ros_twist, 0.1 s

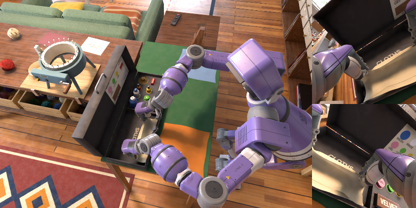R 628 65 69, 2 4 -100, 100 -7 1, 0, tips 16 33 123, 21 45 124, 4 42 123, -12 47 122. L 640 242 72, 0 -5 -100, -100 7 -1, 0, tips 15 -37 123, 22 -47 125, 3 -45 124, -12 -47 122. Base. Camera 417 606 1096, 13 -53 -84, -98 -18 -4

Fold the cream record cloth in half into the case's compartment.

right_twist: {linear: {x: 0.042, y: -0.003, z: -0.049}, angular: {x: 0.00, y: 0.00, z: 0.00}}
right_gripper: {position: 0.000}
right_thumb: {thumb_x: 0.000, thumb_y: 0.000, thumb_z: 0.000}
right_index: {index_x: 0.000, index_y: 0.000, index_z: 0.000}
right_middle: {middle_x: 0.000, middle_y: 0.000, middle_z: 0.000}
right_ring: {ring_x: 0.000, ring_y: 0.000, ring_z: 0.000}
left_twist: {linear: {x: 0.041, y: -0.002, z: -0.045}, angular: {x: 0.00, y: 0.00, z: 0.00}}
left_gripper: {position: 0.000}
left_thumb: {thumb_x: 0.000, thumb_y: 0.000, thumb_z: 0.000}
left_index: {index_x: 0.000, index_y: 0.000, index_z: 0.000}
left_middle: {middle_x: 0.000, middle_y: 0.000, middle_z: 0.000}
left_ring: {ring_x: 0.000, ring_y: 0.000, ring_z: 0.000}
cmd_vel: {linear: {x: 0.000, y: 0.000}, angular: {z: 0.00}}
